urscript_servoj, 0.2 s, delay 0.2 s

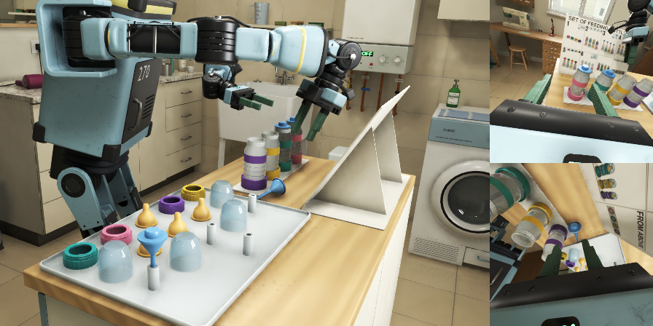R joints 105 16 -98 44 100 -109 -22, 557 -223 161, -37 -13 -92, 74 -64 -20, 40. L joints 99 48 -125 138 -28 -69 -70, 437 117 163, 89 -42 -18, -43 -90 -1, 74. Torso joints 498. Base. Camera 509 -1300 416, -8 95 -31, 99 10 5
servoj([1.8249, 0.2777, -1.7137, 0.7763, 1.7519, -1.9034, -0.3924]) # right
rq_move(162) # right
servoj([1.7346, 0.8411, -2.1874, 2.4139, -0.4920, -1.2090, -1.2261]) # left
rq_move(83) # left
set_torso([0.498])
set_base([0.000, 0.000, 0.0000])

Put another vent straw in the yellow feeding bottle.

servoj([1.7293, 0.3326, -1.7168, 0.8820, 1.7005, -1.8092, -0.3540]) # right
servoj([1.7371, 0.8425, -2.1870, 2.4160, -0.4905, -1.2086, -1.2278]) # left
set_torso([0.497])
set_base([0.000, 0.000, 0.0003])
